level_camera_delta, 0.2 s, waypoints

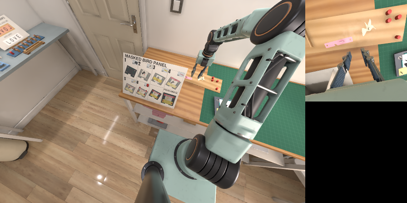R 333 590 545, 0 100 1, 95 0 -32, 38. Base. Head 20 62. Camera 1515, 0 88 47, 100 0 0

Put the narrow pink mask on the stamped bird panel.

R472509542499501500500 B500500500
